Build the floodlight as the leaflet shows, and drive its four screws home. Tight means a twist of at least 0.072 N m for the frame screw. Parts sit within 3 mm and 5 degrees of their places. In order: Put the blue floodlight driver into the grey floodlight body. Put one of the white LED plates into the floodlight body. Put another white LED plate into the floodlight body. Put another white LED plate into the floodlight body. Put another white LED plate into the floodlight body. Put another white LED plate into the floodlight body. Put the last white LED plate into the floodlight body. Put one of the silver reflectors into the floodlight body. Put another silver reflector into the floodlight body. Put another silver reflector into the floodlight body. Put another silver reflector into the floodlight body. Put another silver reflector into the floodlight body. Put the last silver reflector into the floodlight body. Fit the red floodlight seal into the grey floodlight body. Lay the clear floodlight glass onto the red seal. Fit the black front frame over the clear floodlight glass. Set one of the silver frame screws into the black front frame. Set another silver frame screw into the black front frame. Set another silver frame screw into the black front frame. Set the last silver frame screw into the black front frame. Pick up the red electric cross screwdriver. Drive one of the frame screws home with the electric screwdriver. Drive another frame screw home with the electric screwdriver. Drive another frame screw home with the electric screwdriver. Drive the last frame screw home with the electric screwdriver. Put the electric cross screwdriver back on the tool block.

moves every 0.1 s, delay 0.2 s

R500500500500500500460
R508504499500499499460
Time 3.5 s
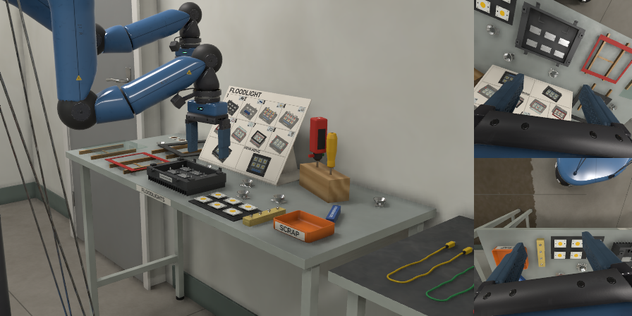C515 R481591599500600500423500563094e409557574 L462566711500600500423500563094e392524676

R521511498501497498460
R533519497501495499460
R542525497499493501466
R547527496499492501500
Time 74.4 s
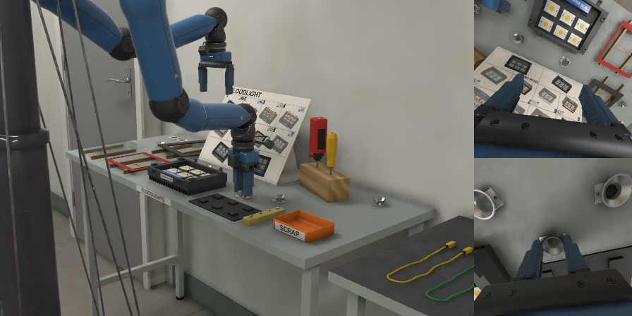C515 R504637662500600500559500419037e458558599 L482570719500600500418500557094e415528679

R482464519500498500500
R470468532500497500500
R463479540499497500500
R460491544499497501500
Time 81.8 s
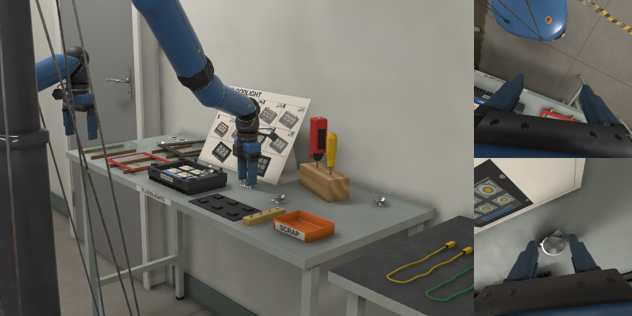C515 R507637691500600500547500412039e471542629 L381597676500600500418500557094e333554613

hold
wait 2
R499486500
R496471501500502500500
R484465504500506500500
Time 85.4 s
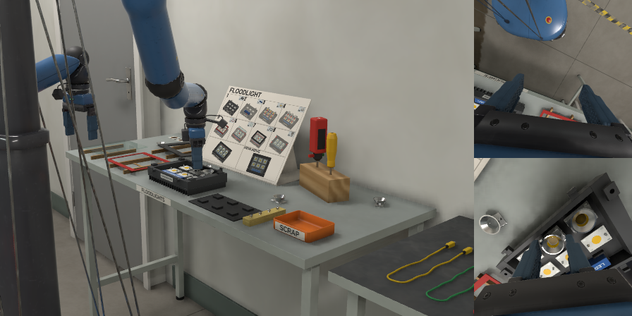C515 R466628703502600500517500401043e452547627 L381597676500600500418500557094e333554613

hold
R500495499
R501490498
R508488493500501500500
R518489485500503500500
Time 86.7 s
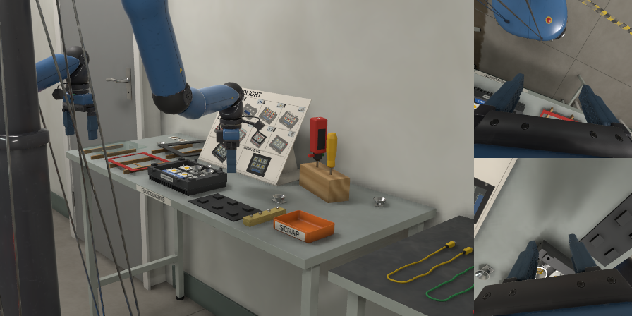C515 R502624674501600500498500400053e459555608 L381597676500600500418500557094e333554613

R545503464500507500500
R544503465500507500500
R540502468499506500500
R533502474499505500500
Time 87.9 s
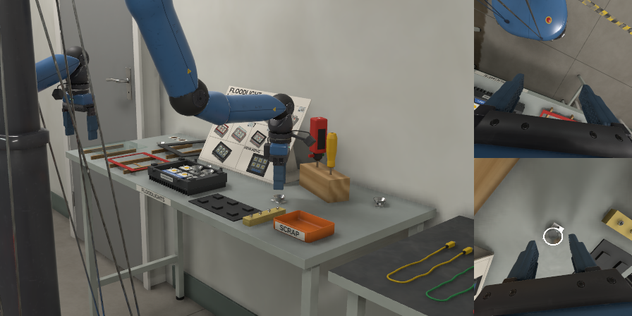C515 R530629652500600500484500401053e470554602 L381597676500600500418500557094e333554613

R500516500
R500511501
R500508501
R500506500
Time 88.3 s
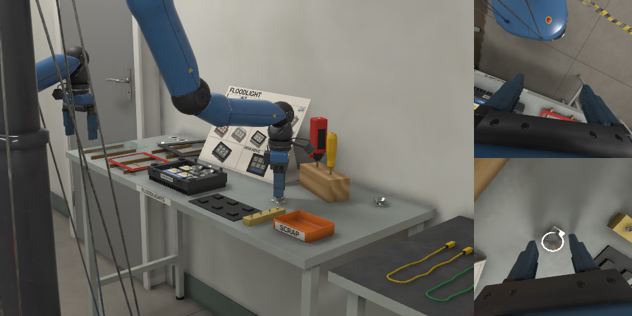C515 R530635652500600500486500401053e471554603 L381597676500600500418500557094e333554613

hold
hold
R500500500500500500475
hold
hold
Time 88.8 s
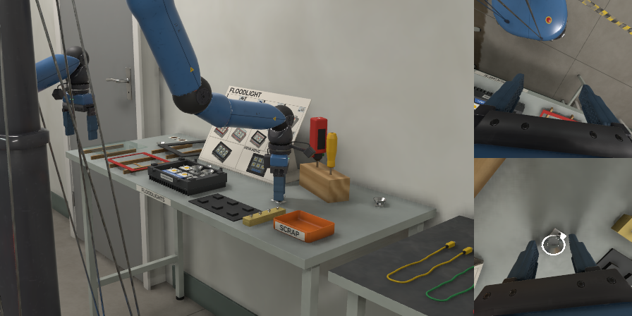C515 R530637652500600500486500401053e471553603 L381597676500600500418500557094e333554613

hold
hold
hold
hold
hold
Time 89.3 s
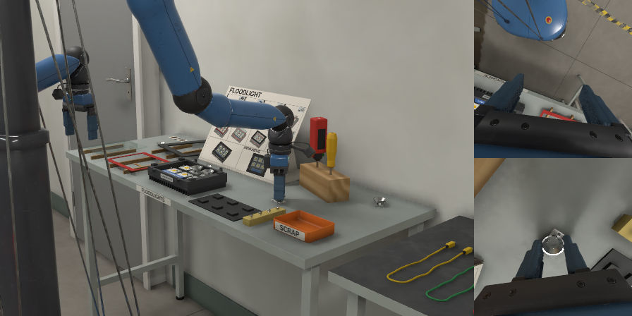C515 R530636652500600500486500401036e471553604 L381597676500600500418500557094e333554613

R496483501
R490468504
R474468513500499500500
R456474521
R447480526
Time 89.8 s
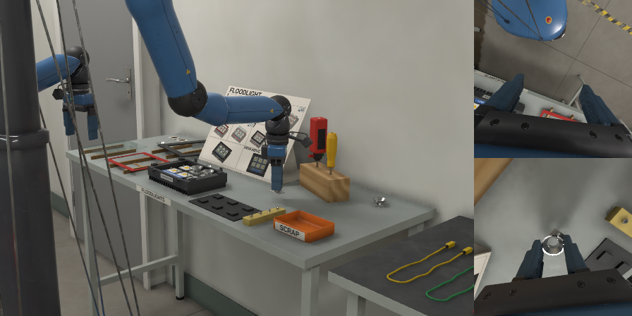C515 R525626655501600500486500401036e466556601 L381597676500600500418500557094e333554613

R445486527500499501500
R444493528
R443498528500499501500
R444499528
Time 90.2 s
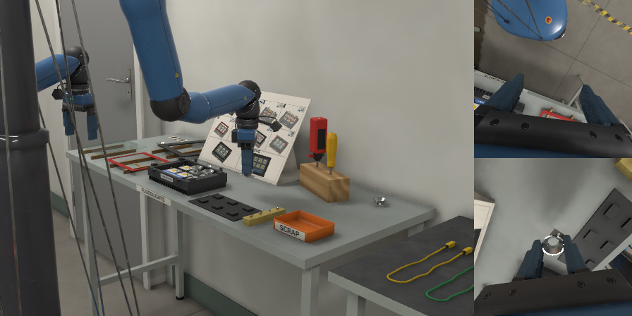C515 R498620668501600500488500401036e456558600 L381597676500600500418500557094e333554613

R444500527500499501500
R447500526
R452501523500499500500 L500500500
R465503517
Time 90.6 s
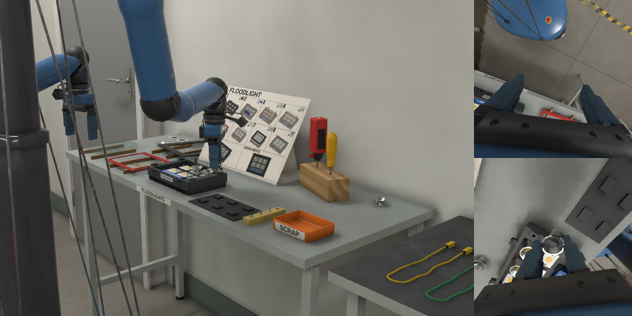C515 R474620679501600499489500401036e451558603 L381597676500600500418500557094e333554613

R480505510
R491505505501500501500
R498504501
R500503500
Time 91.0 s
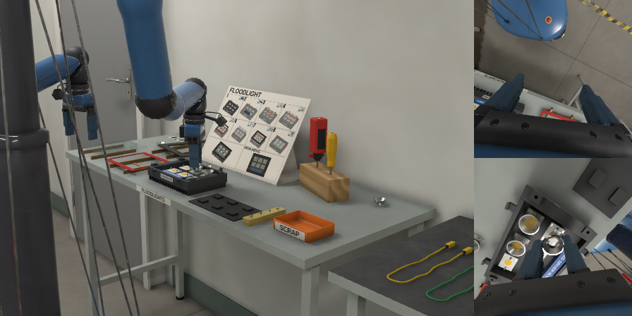C515 R466622683501600500489500401036e449557605 L381597676500600500418500557094e333554614

R500501500
hold
hold
R500506500500499499500
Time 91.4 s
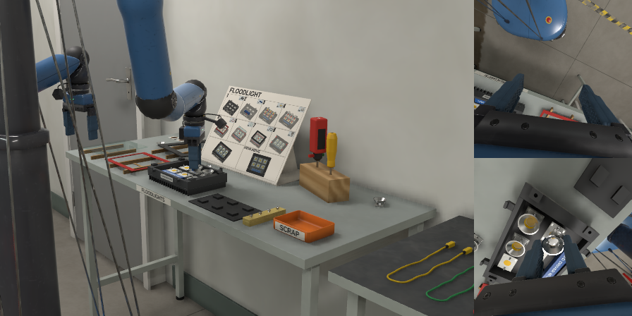C515 R466622683500600500489500401036e449557605 L381597676500600500418500557094e333554613

R500511500
R500510500
R500508500
R500507499
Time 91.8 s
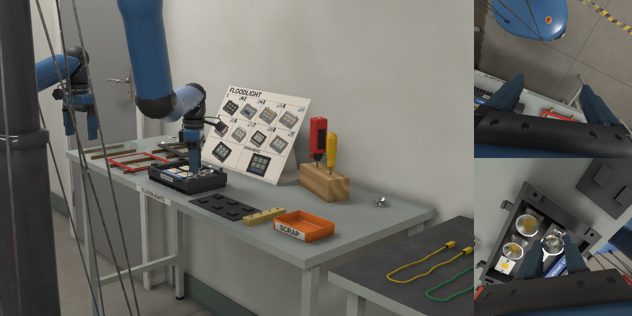C515 R466626684501600500490500400036e449557606 L381597676500600500418500557094e333554614

R500506500
R500504500
hold
hold
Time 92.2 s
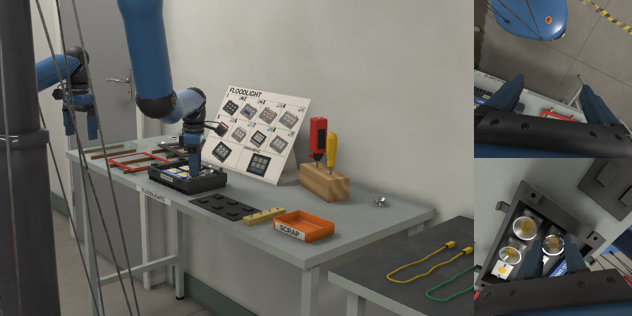C515 R466629683501600500490500400036e449557606 L381597676500600500418500557094e333554614

R500500500500500499510
R500500500500500499507
R499500500500500500500
hold
R500499500
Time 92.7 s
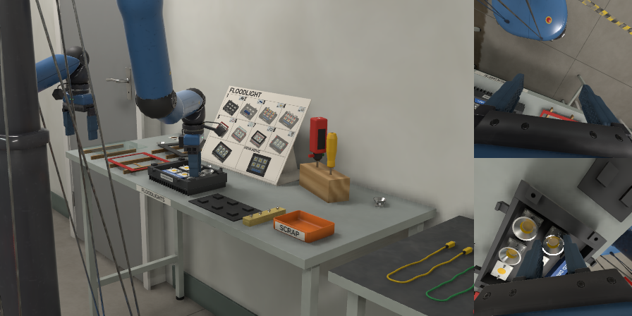C515 R466629683502600500490500400037e449557606 L381597676500600500418500557094e333554614

hold
hold
hold
R500494500
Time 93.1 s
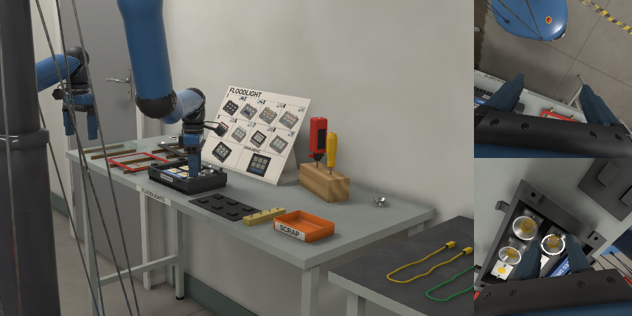C515 R466629683502600500490500400043e449557606 L381597676500600500418500557094e333554614

R501487498
R506485488500503500500
R512487476500507500500
R520491461500510500500
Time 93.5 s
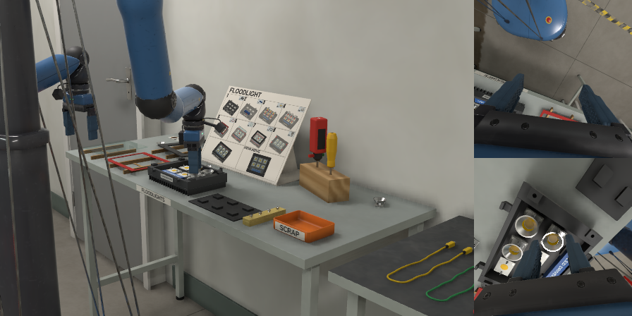C515 R468623680502600500487500401043e449558603 L381597676500600500418500557094e333554613

R527496449500513501509
R529498444500514501500
R529498443499515500500
R529498444499515500500
